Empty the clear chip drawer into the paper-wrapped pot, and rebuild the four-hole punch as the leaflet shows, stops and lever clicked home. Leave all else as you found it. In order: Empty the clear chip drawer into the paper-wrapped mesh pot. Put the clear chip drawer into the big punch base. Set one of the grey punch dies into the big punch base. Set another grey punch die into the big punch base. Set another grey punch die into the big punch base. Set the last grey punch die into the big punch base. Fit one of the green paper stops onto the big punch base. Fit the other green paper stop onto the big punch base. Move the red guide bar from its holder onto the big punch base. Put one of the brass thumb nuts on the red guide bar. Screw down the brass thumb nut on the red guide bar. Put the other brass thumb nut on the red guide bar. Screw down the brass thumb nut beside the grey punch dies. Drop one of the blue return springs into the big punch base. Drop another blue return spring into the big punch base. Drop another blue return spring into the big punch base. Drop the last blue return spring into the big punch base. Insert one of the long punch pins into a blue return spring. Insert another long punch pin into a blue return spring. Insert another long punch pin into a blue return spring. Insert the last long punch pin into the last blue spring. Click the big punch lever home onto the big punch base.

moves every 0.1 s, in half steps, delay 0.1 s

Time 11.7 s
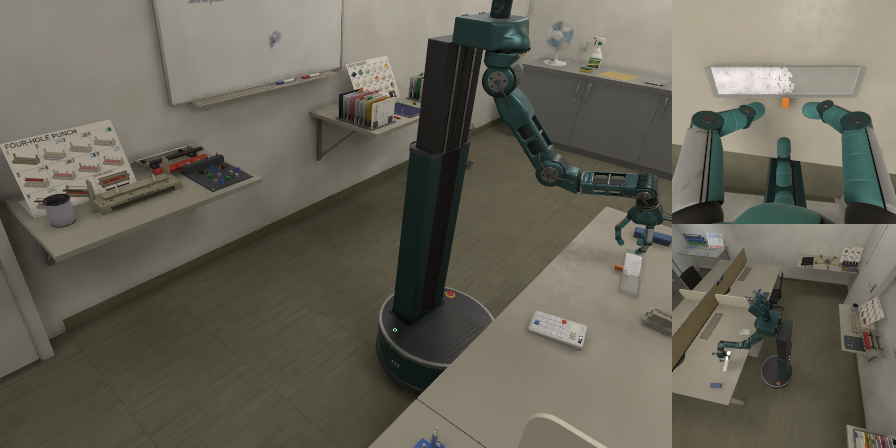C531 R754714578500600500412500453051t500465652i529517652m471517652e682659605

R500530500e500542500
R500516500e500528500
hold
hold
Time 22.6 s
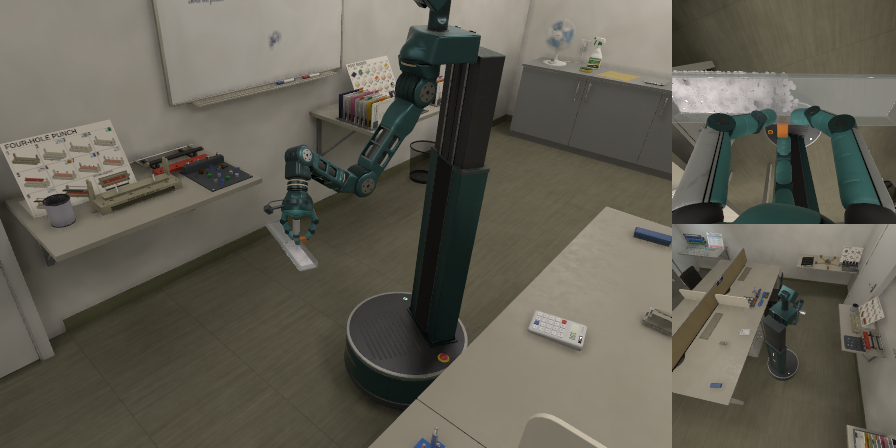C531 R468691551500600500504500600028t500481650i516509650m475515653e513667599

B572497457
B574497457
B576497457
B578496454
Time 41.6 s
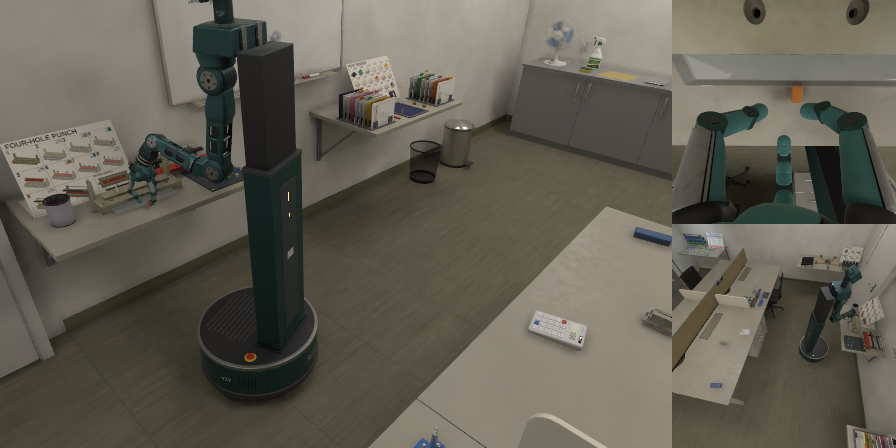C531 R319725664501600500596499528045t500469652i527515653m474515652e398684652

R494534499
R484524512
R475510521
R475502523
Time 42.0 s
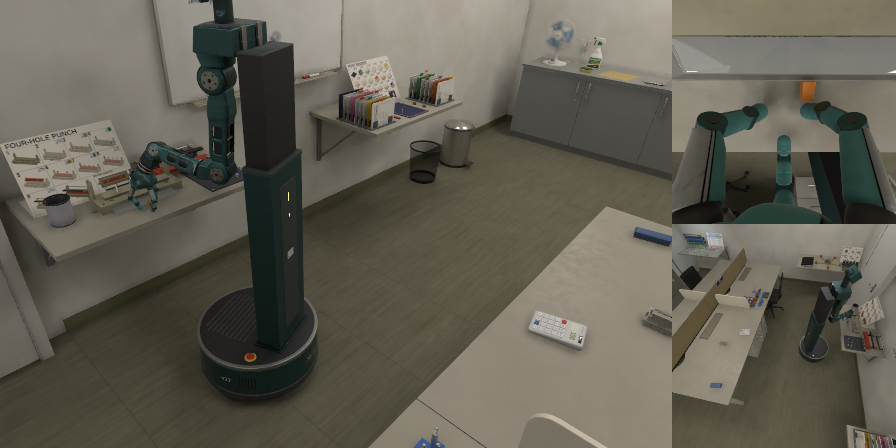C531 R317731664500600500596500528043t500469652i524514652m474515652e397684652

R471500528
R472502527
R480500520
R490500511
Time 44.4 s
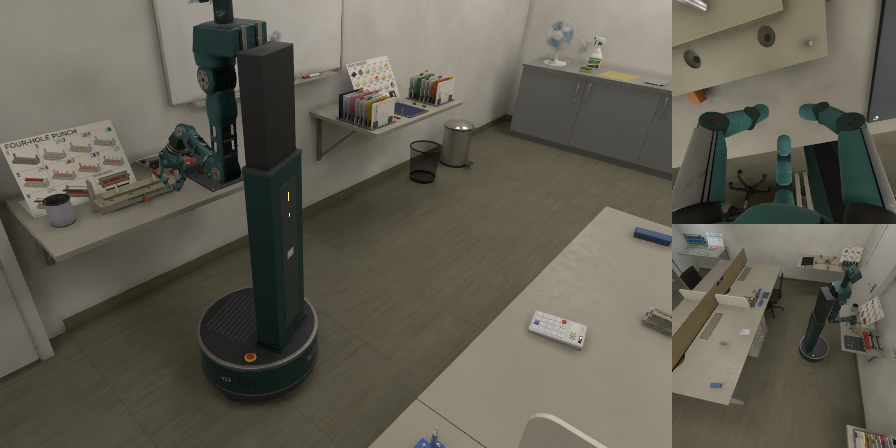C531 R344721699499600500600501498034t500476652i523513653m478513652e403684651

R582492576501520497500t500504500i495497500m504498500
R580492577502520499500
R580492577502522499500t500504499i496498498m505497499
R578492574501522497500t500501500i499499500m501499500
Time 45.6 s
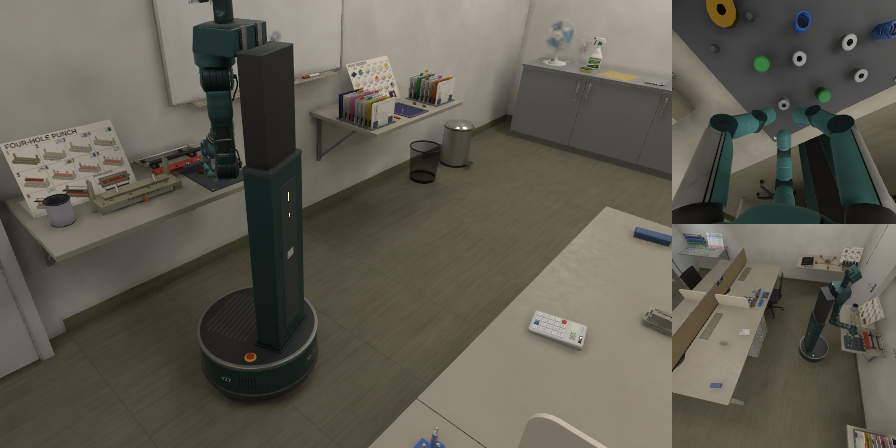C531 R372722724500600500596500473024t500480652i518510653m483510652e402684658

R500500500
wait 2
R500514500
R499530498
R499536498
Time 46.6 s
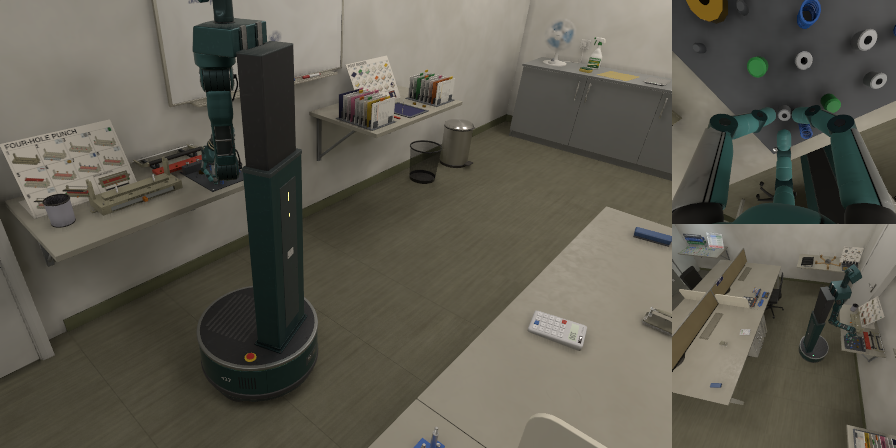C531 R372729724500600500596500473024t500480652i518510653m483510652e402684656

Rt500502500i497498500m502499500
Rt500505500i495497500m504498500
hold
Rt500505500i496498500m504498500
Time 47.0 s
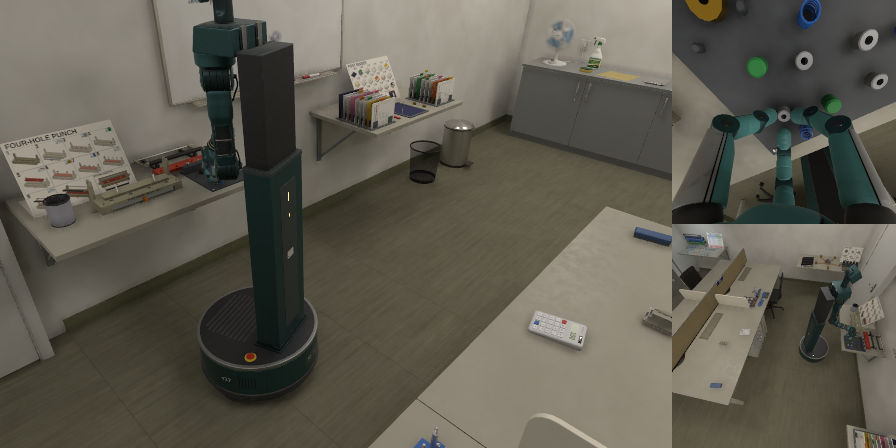C531 R372729724500600500596500473017t500483653i515509653m486508652e402684656

Rt500501499i497498498m501500499
Rt500504498i493496496m504498498
hold
Rt500506498m504498499
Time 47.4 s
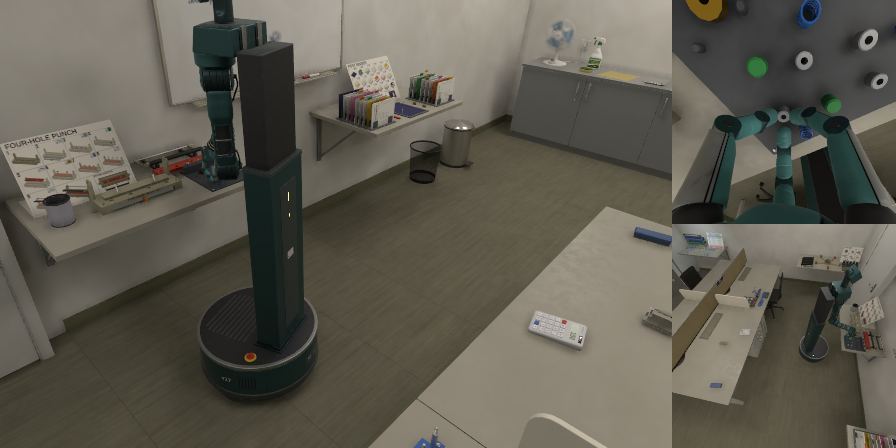C531 R372729724500600500596500473014t500483653i514508652m488507651e402684656

R500496500
R496480498
R487462491
R462454474500492500500
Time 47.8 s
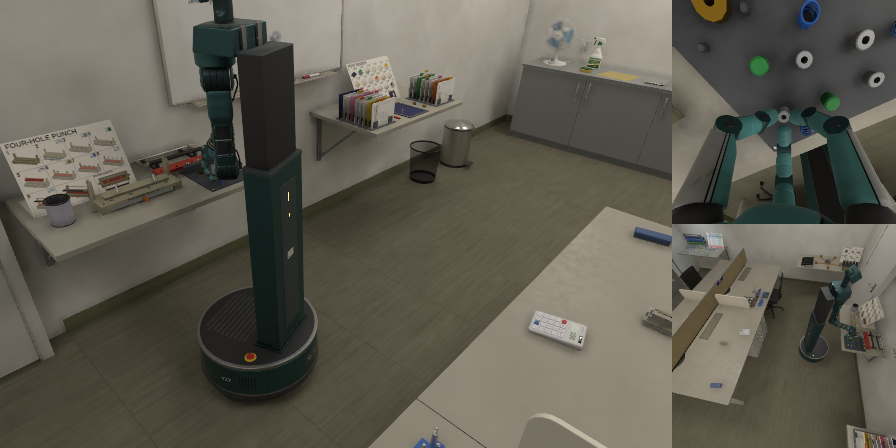C531 R370724723500600501596500473012t500483653i514508652m491505650e402684656

R434458457500486500500
R417470444500484500500
R411484438497484499500
R405494437498484501500
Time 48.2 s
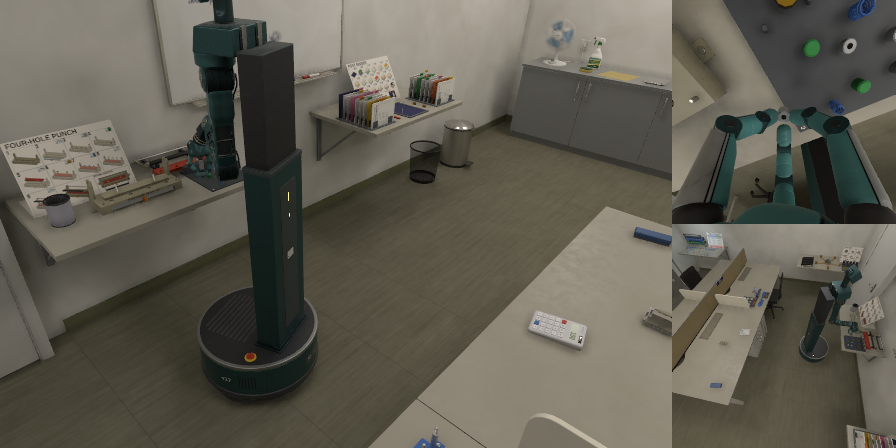C531 R356719713500600500599500483012t500483653i514508652m491505650e401684655

R402496437498484501500
R404496435500482500500
R404496435501482502500
R404496435499482503500
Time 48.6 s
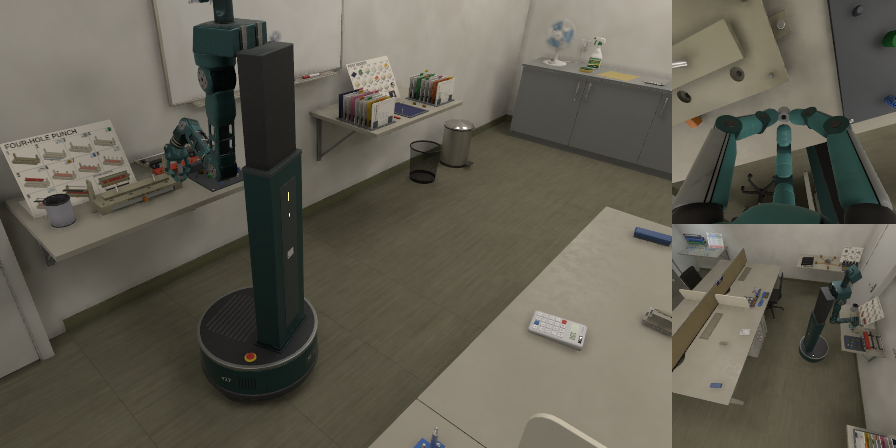C531 R336718700501600501600499496012t500483653i514508652m491505650e398684656

R401496435499484503500
R401494435498484501500
R404496435498482501500
R404496435498482501500
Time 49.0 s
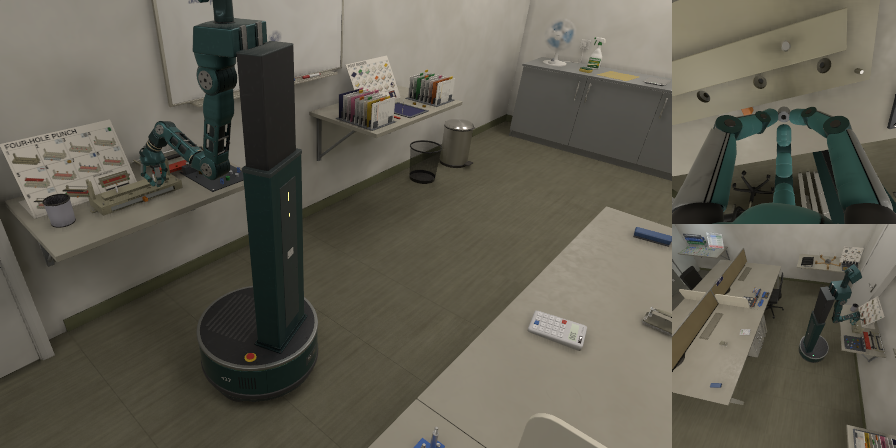C531 R316718687501600500600499508012t500483653i514508652m491505650e388682659

R404496435499482503500
R404494435499482503500
R404496435500484500500
R405496437500484500500
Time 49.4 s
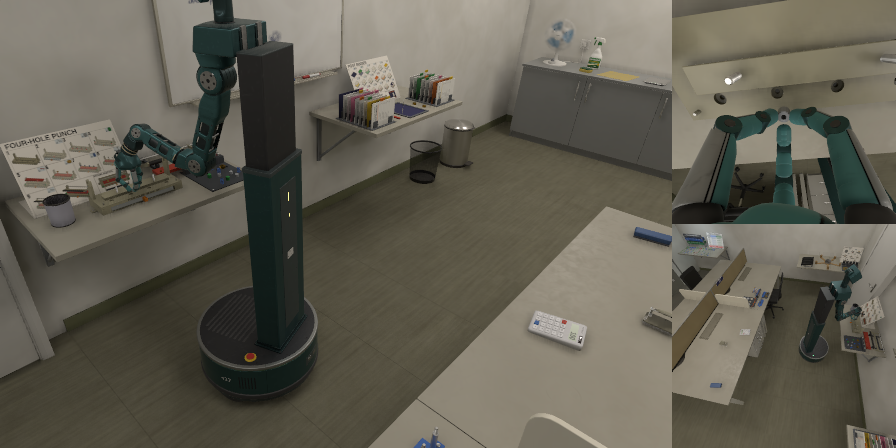C531 R294717671501600500598499521012t500483653i514508652m491505650e374678659

R414500443498486501500
R439510461499488503500
R470522479
R491520494
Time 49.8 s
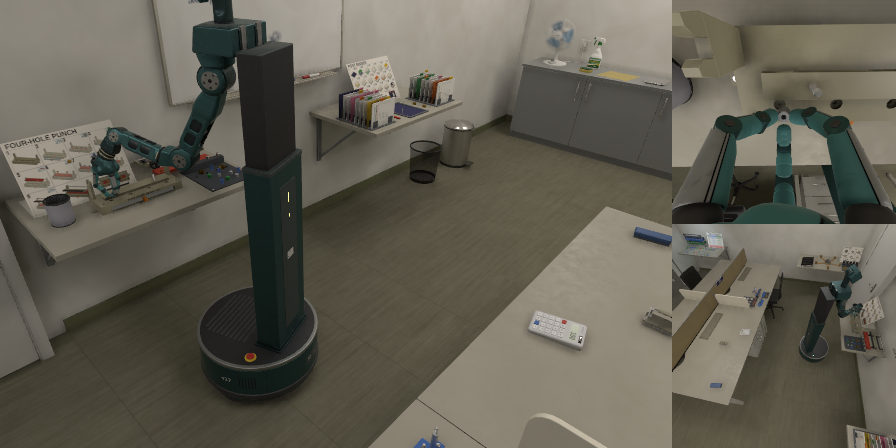C531 R283719664501600500596499528012t500483653i514508652m491505650e364674657

R497508499
hold
R500500500
Ri495496498
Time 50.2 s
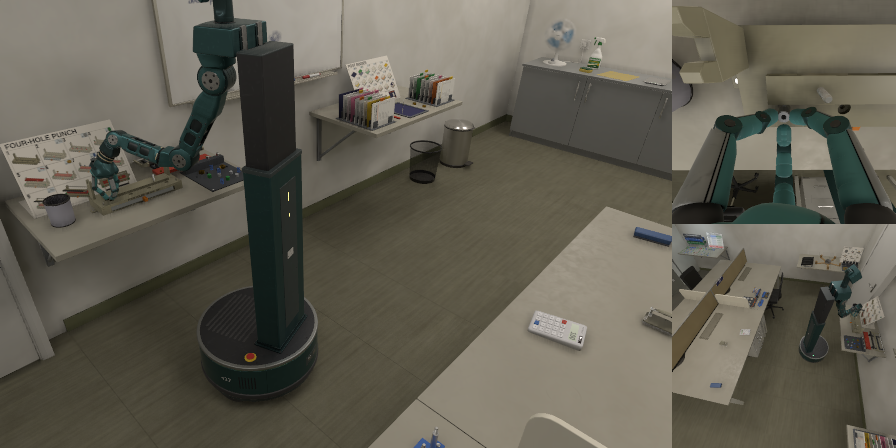C531 R283720664500600500596500528012t500483653i514508652m491505650e364674657

hold
hold
R501504502
R501508502
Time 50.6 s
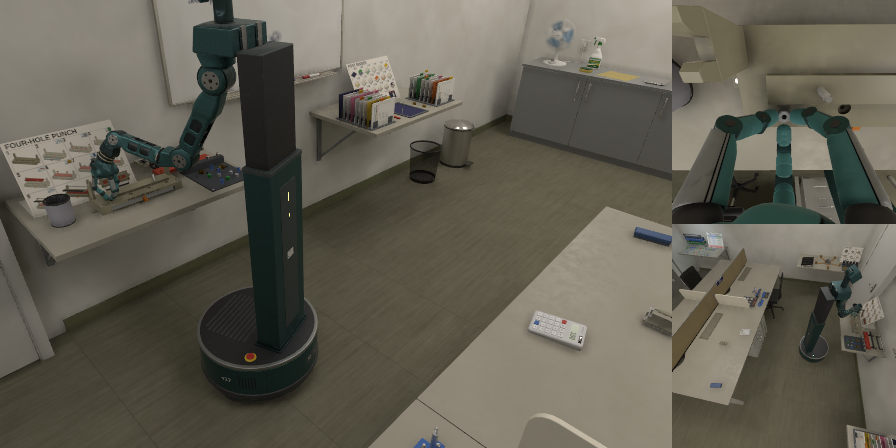C531 R283720664500600500596500528012t500484653i514508653m491505650e364674657

R501508502
R500506500
R500506500
R500508500
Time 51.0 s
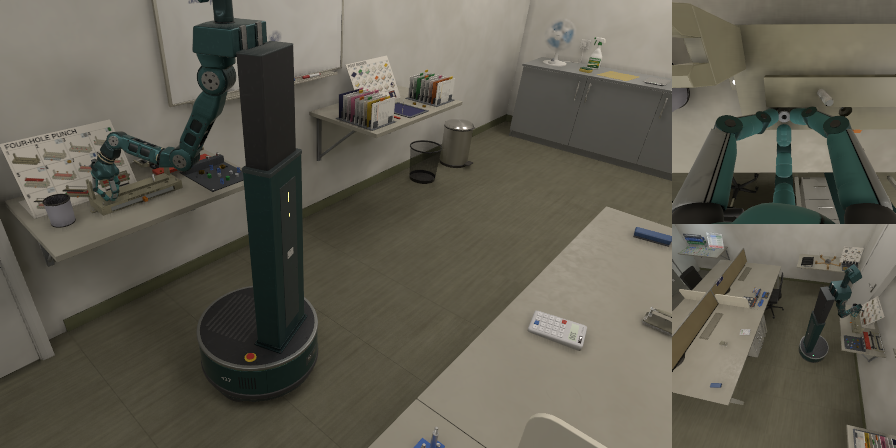C531 R283722664500600500596500528012t500484653i514508653m491505650e364674657

hold
hold
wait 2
Rt500504498i496497498
Rt500501500i498499500
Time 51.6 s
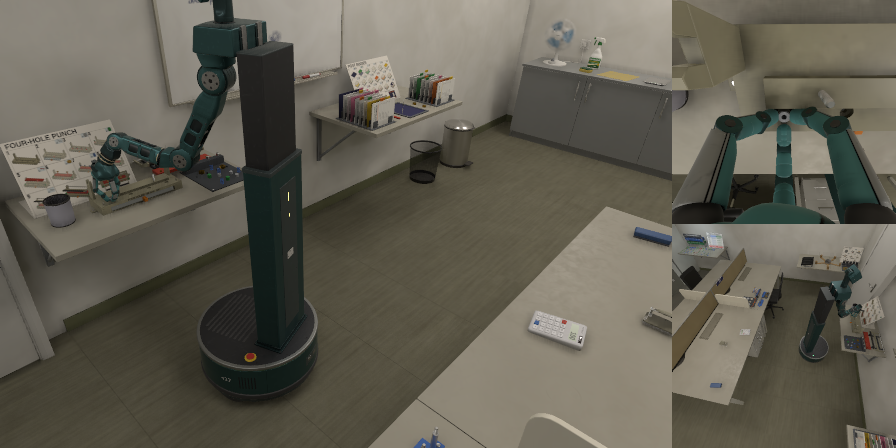C531 R283722665500600500596500528012t500484653i514508653m491505650e364674657

Rt500499500i501500500
Rt500499500i501501500m499501500
Rt500498500i502501500m498501500
Rt500498500i503502500m497502500
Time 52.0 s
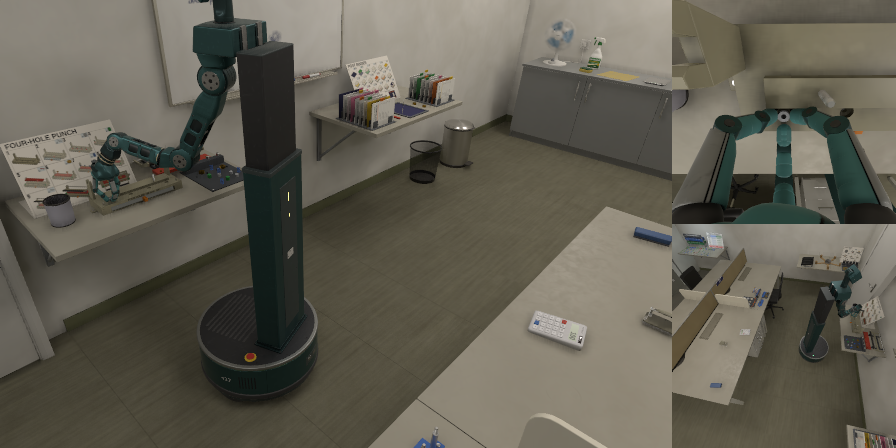C531 R283722664500600500596500528015t500482653i515509653m490506650e364674657

Rt500497500i503502500m497502500
Rt500497500i504502500
Rt500497500
Rt500497500
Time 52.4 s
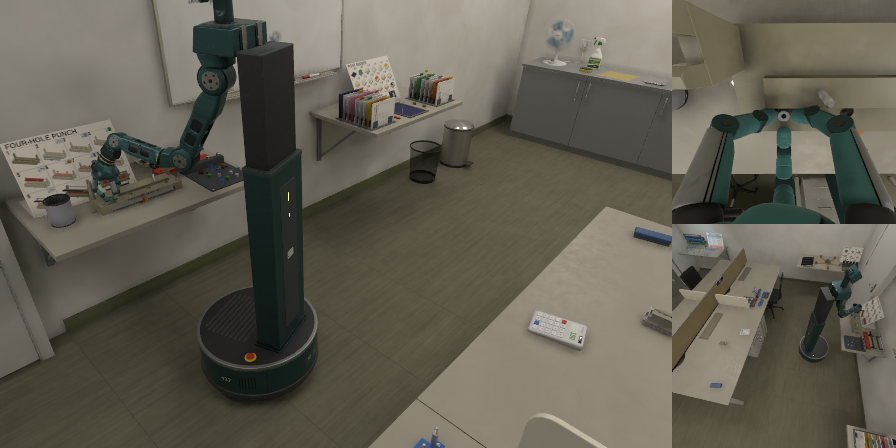C531 R283723664500600500596500528021t500479652i518510652m487507650e364674657

R500498500i502501501
R504480502i502501501
R510460508t500501500
R532454527500506500500t500502500i499500500m498501501
R556460547500512500500m497502502
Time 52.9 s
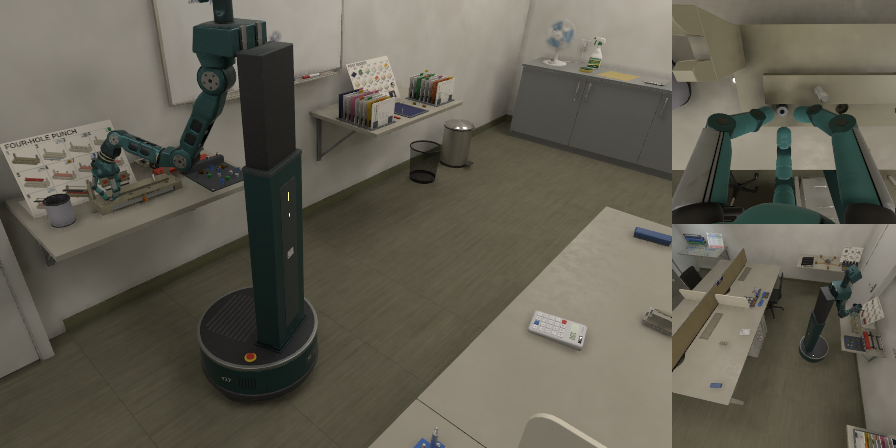C531 R285716667500600500596500527023t500478652i519511653m487508650e365675658

R575478561500516500500m496502502
R582492569500516500500
R585502574499516498500i499499500
R585506574499518498500m499501500
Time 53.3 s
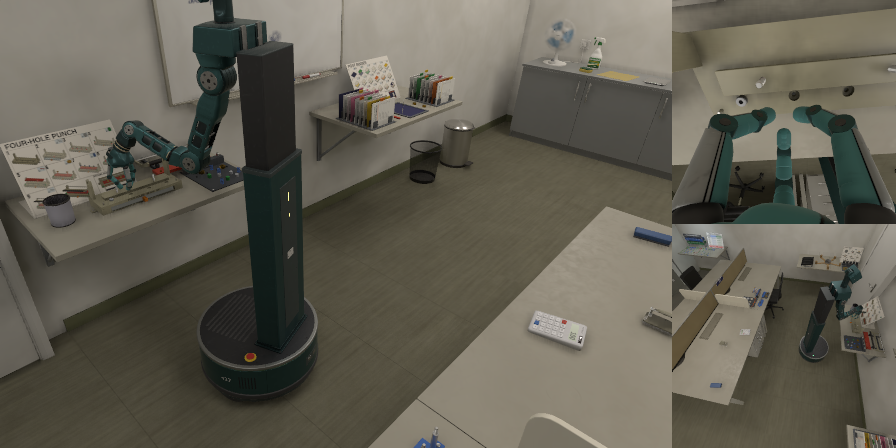C531 R299713678499600500599501517024t500479652i518511653m484509652e377679660

R588508574501518497500
R590506573502518499500
R590506573502518499500
R587506573500518500500
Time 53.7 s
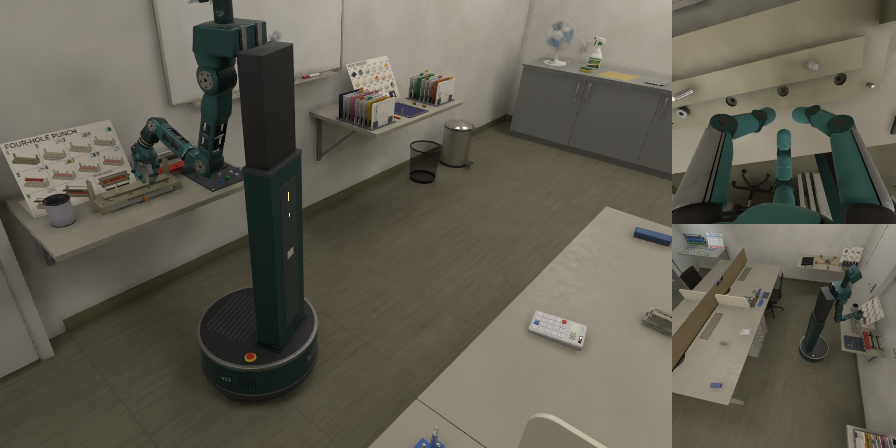C531 R320715695499600500600501503024t500479652i518510653m483510652e388682661

R588506574501518497500
R588506574501516497500
R588508574502518499500
R587506573502518499500
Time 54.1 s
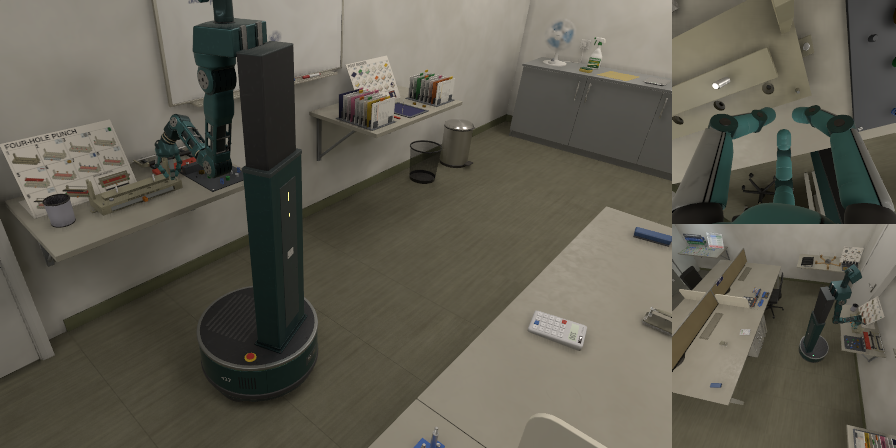C531 R336716709500600500600500492024t500479652i518510653m483510652e394683661

R587506573502518499500
R588506574499518498500
R588506574499518498500
R588506574502518499500
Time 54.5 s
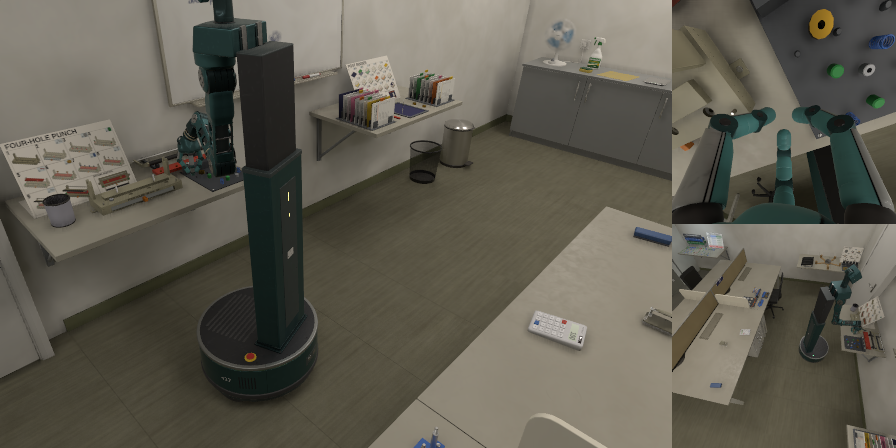C531 R356717726499600499597501477024t500479652i518510653m483510652e397682665

R584506572502516499500
R577508565502514499500
R553518547501510497500
R528526522501506497500
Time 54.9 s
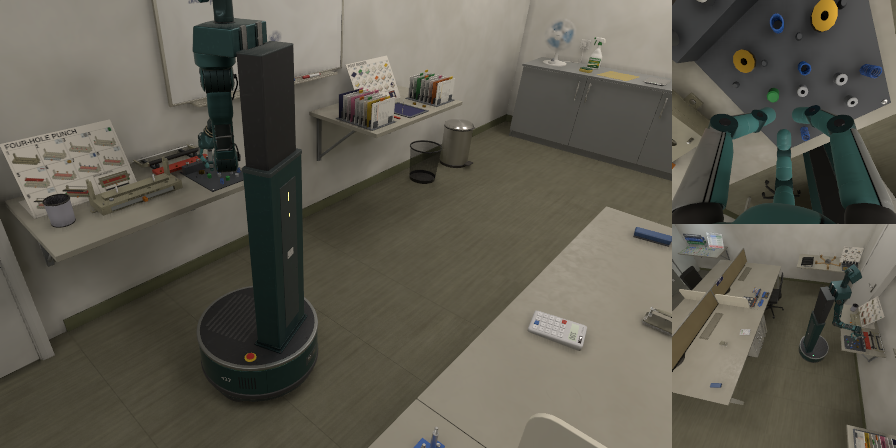C531 R371719738499600500595500468024t500479652i518510653m483510652e400681671

R510520508
R503510501
hold
hold
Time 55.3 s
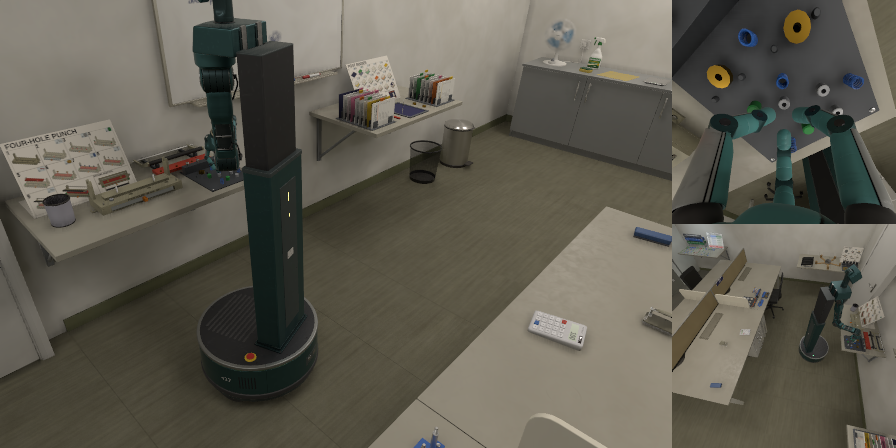C531 R372722740500600500594500467024t500479652i518510653m483510652e400681671

hold
hold
hold
R500514500
R500528500
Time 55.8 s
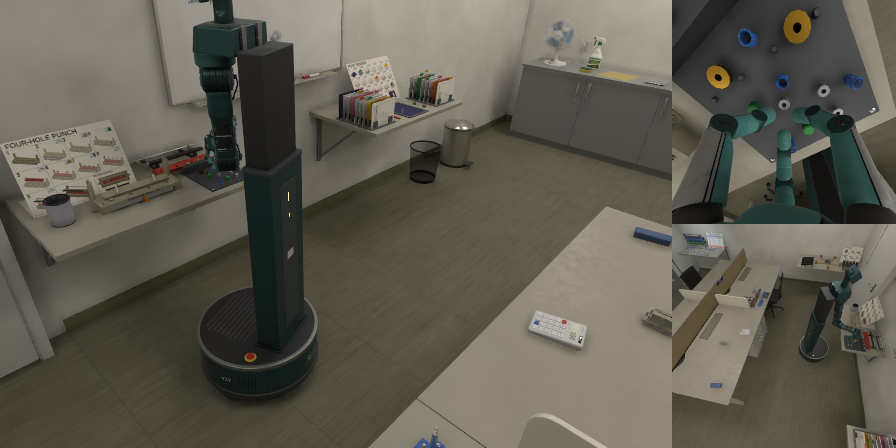C531 R372722740500600500594500467024t500479652i518510653m483510652e400681671

R500536500
R499532503
R500520500
R500508500
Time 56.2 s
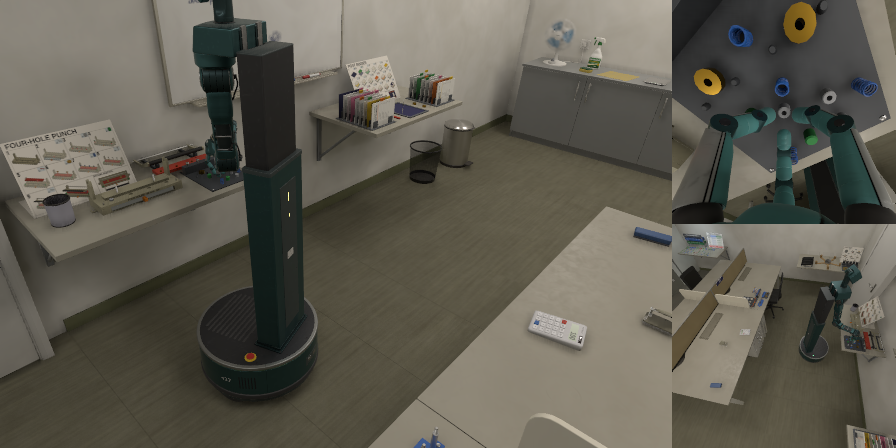C531 R372729740500600500594500467024t500479652i518510653m483510652e400682670

hold
R500500500t500503500i497498499m502499500
Rt500505500i495497499m504498500
Rt500505500i495497500
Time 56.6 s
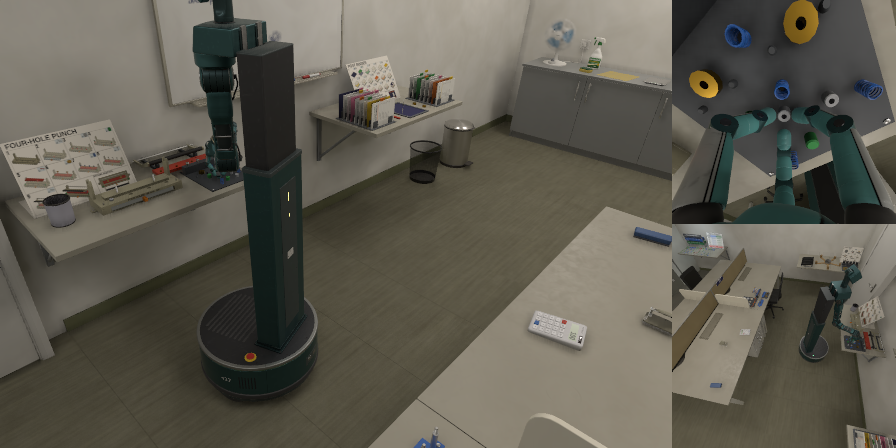C531 R372730740500600500594500467020t500482653i516509652m484509652e400682670

Rt500505500i496498500m504498500
Rt500502499i498499499m501499499
Rt500504497i494497496m504498497
Rm503498498
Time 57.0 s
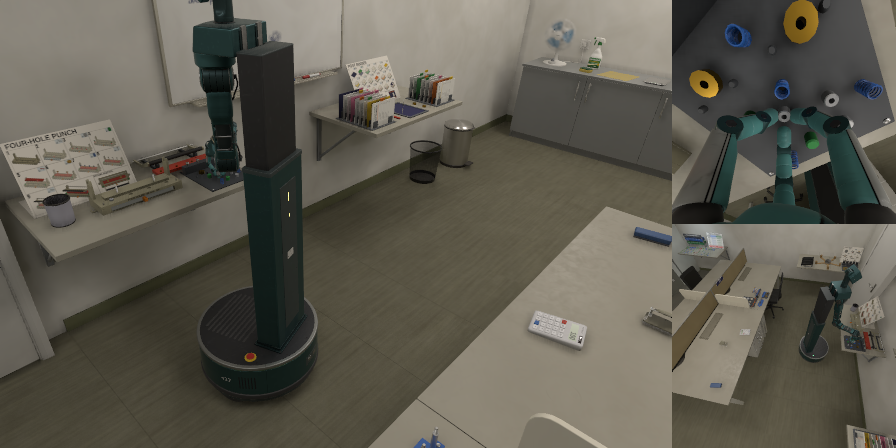C531 R372729740500600500594500467015t500483653i515508653m488507651e400682670

Rt500506498i493496497m504498499
R500496500
R497478495
R488460489
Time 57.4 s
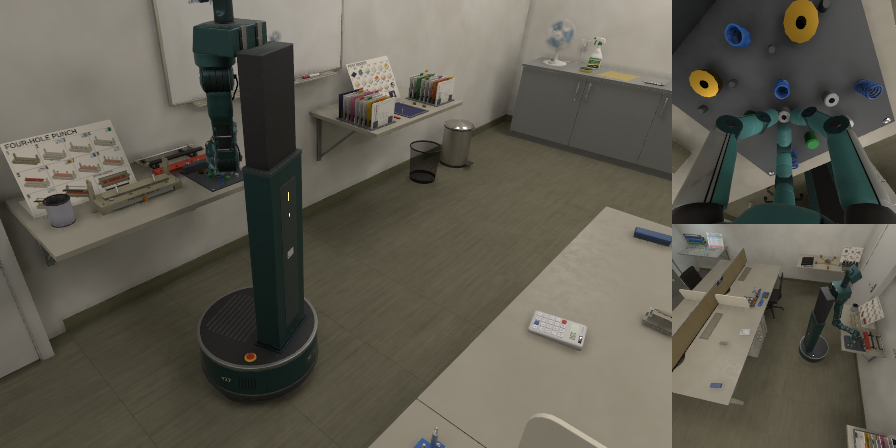C531 R372728740500600500594500467012t500484653i514508653m491505650e400682670

R465454468500492500500
R443458444500482500500
R427472426500478500500
R421484420498480501500
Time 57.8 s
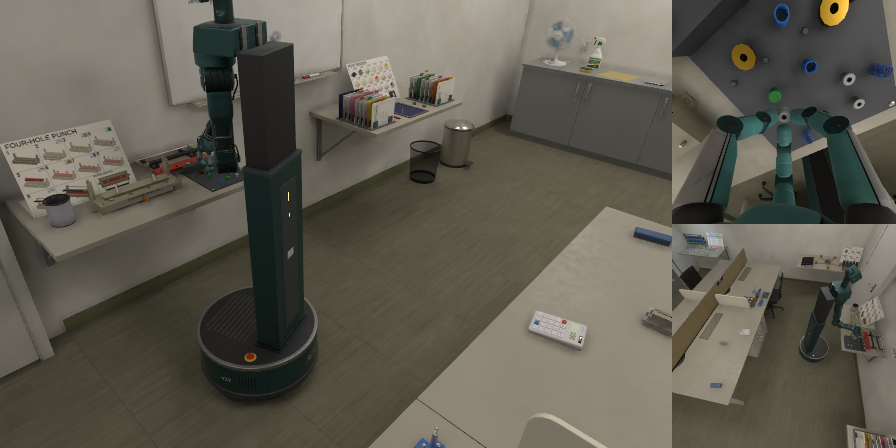C531 R362720730500600501597500476011t500484653i514508653m491505650e398682665

R417494418498480501500
R414494422498480501500
R411496424498478501500
R408496423498478501500
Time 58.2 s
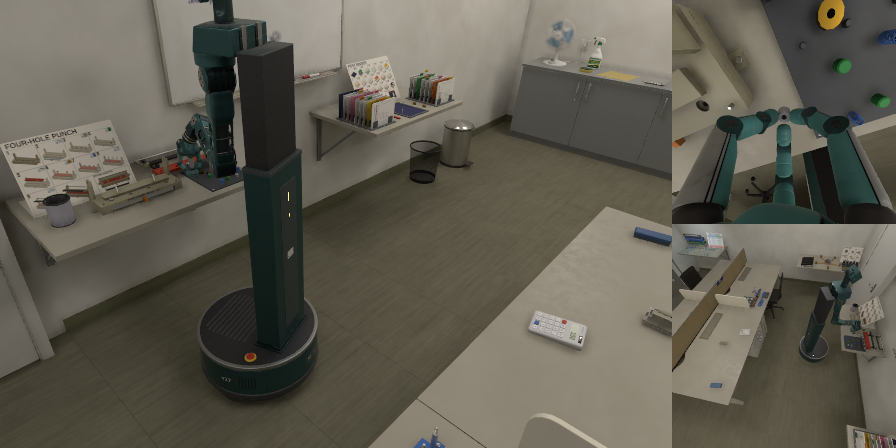C531 R342718711501600500600499493011t500484653i514508653m491505650e397683660

R408496426501478502500
R404494428499478503500
R404494431498478501500
R403496434498478501500
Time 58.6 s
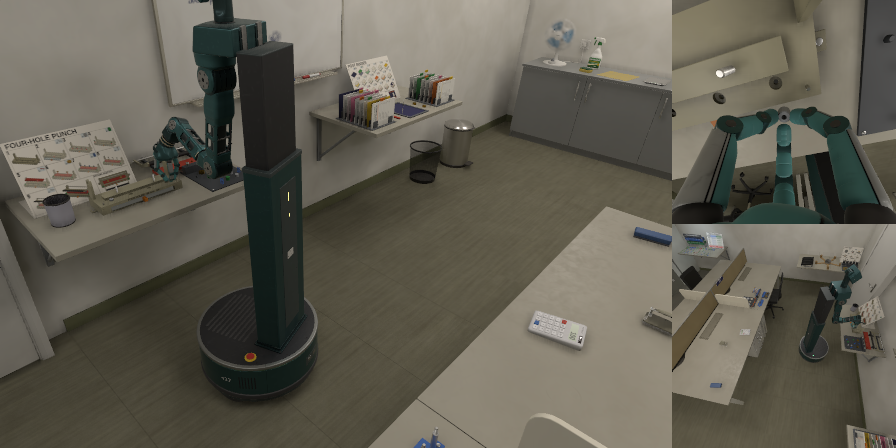C531 R325718698501600500600499506011t500484653i514508653m491505650e391682660

R401496435498478501500
R401496435498478501500
R404496435499480503500
R412498440501482502500
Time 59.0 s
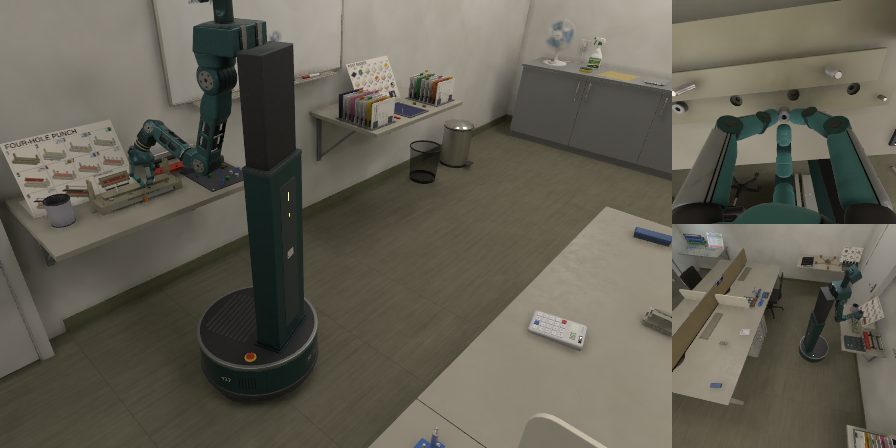C531 R305717685501600500598499521011t500484653i514508653m491505650e379680662

R440510458501486502500
R467522478498492501500
R488520493
R497510499
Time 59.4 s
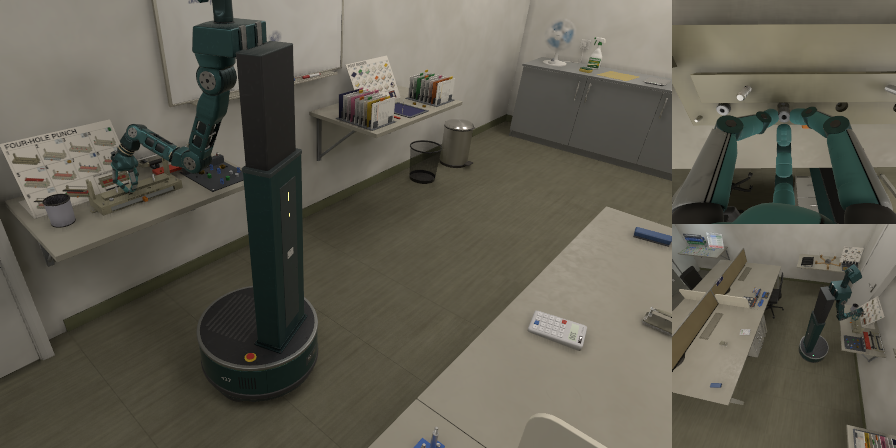C531 R296720679500600500596500528011t500484653i514508653m491505650e373678661

hold
hold
hold
hold
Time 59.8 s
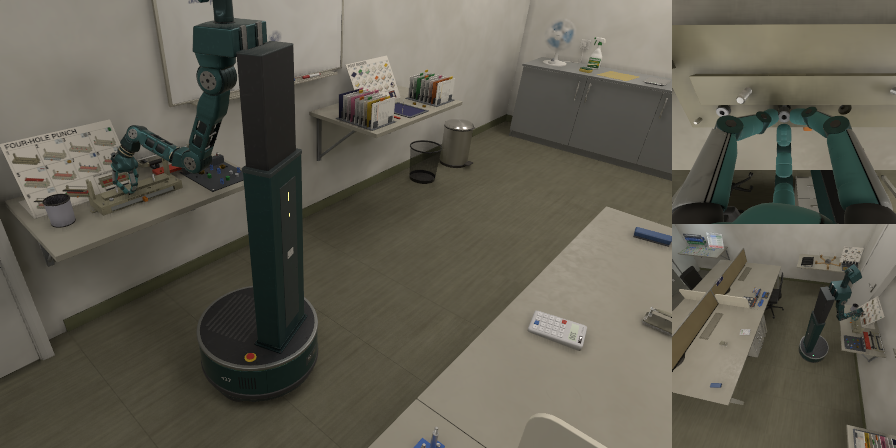C531 R296720679500600500596500528011t500484653i514508653m491505650e374678661

hold
R501502502
R501506502
R500508500
R500506500
R500506500
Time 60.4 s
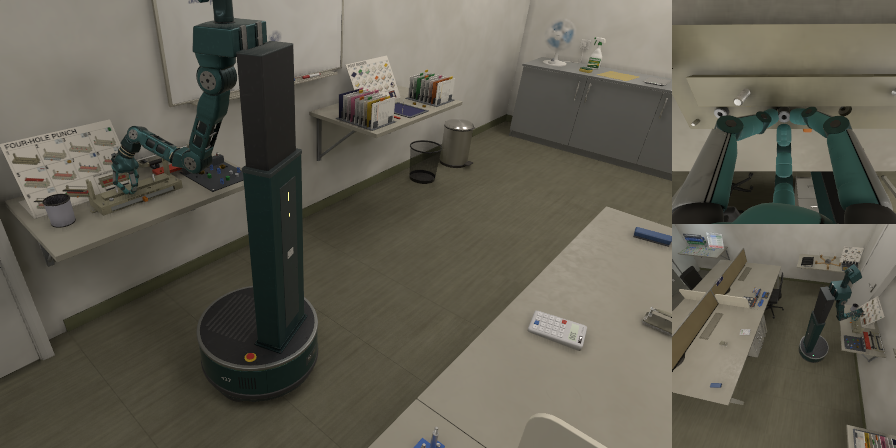C531 R296722679500600500596500528011t500484653i514508653m491505650e374678661

R500508500
hold
Ri492497497
hold
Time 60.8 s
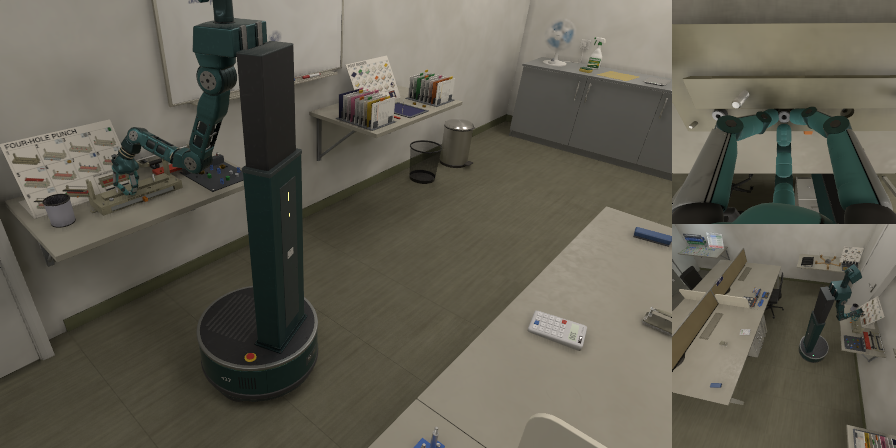C531 R296722679500600500596500528011t500484653i514508653m491505650e374678661

Ri492497497
Ri492497497
Ri492497497
Rt500504499i494498498
Rt500501499i498499499
Rt500499500i501500500
Rt500499500i501501500m499501500
Rt500498500i502501500m498501500
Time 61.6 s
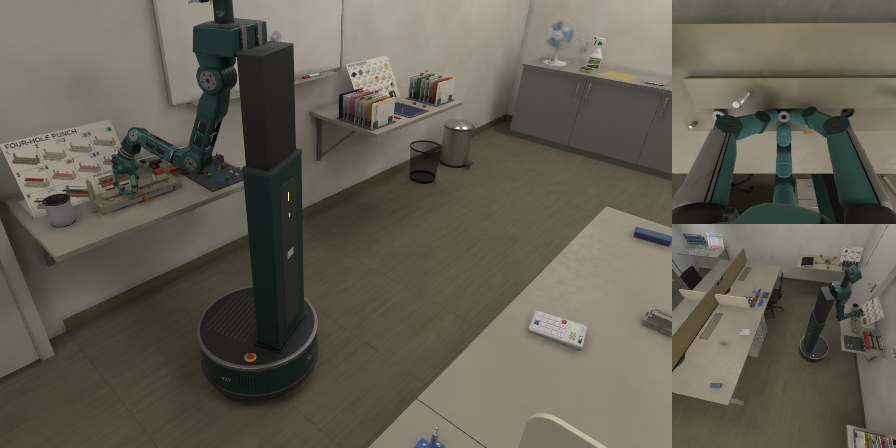C531 R296722679500600500596500528013t500483653i515509653m491505650e374678661

Rt500497500i503501500m497502500
Rt500496500i504502500m496502500
Rt500496500
Rt500496500i504502500
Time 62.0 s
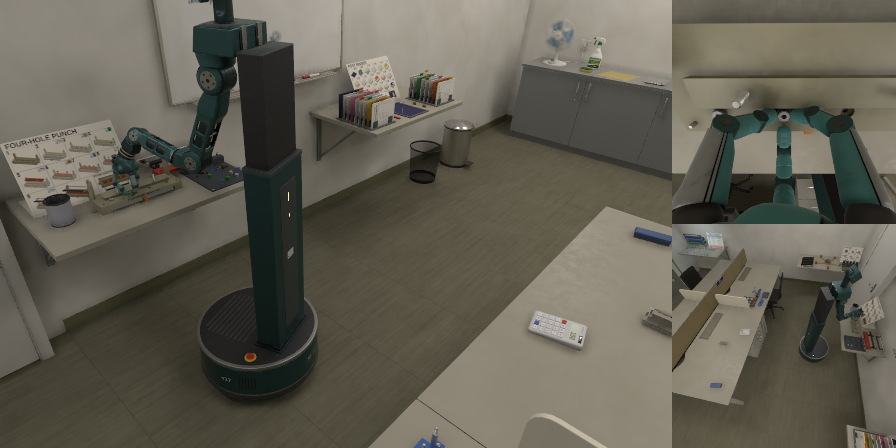C531 R296723679500600500596500528021t500479652i518510652m487507650e374678661

hold
R500498500
R504482502i502501501
R513466509500502500500t500501500i499500500m497502502
R541466526500508500500t500505498i495497498m501500500
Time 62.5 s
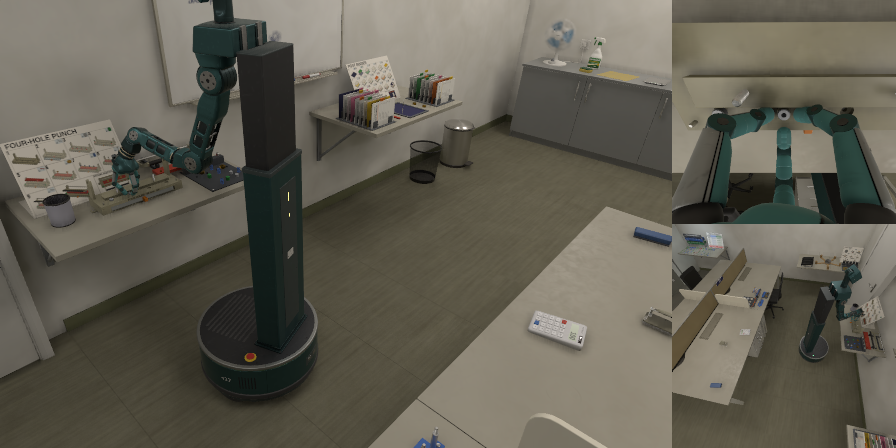C531 R297720679500600500596500528024t500478652i520511652m487507650e374678661

R568476544500516500500i494496497
R585490555500520500500t500501500i499499500m498501501
R588498556500520500500m496502502
R590502556502520499500
